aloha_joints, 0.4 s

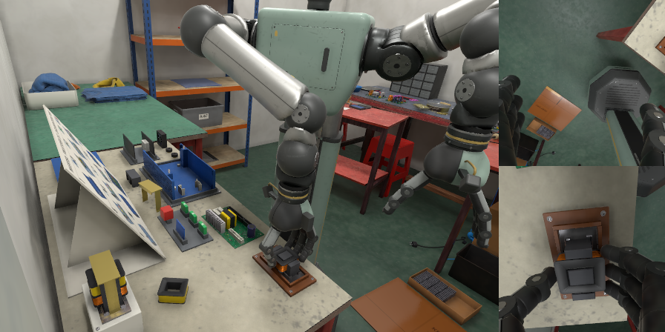R joints 97 -11 -117 77 -62 12 30, 486 117 42, 0 2 -100, -86 51 1, 50, tips 0 -35 145, 23 29 147, 0 32 147, -23 31 146. L joints -27 130 16 125 -56 20 -124, 425 366 189, 0 0 -100, 0 -100 0, 126, tips 0 76 145, 23 -74 147, 0 -74 147, -23 -74 147. Torso joints 727. Base. Camera 990 237 495, -83 -36 -43, -43 90 6
[-0.467, 2.268, 0.286, 2.175, -0.982, 0.341, -2.166, 1.00, 0.000, 0.076, 0.145, 0.023, -0.074, 0.147, 0.000, -0.074, 0.147, -0.023, -0.074, 0.147, 1.690, -0.191, -2.043, 1.349, -1.088, 0.215, 0.527, 0.39, 0.000, -0.035, 0.145, 0.023, 0.029, 0.147, 0.000, 0.032, 0.147, -0.023, 0.031, 0.146, 0.727, 0.000, 0.000, 0.000]

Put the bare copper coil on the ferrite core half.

[-0.467, 2.268, 0.286, 2.175, -0.982, 0.341, -2.166, 1.00, 0.000, 0.076, 0.145, 0.023, -0.074, 0.147, 0.000, -0.074, 0.147, -0.023, -0.074, 0.147, 1.695, -0.189, -2.038, 1.353, -1.091, 0.217, 0.529, 0.43, 0.000, -0.038, 0.145, 0.023, 0.032, 0.147, 0.000, 0.035, 0.147, -0.023, 0.034, 0.146, 0.727, 0.000, 0.000, 0.000]
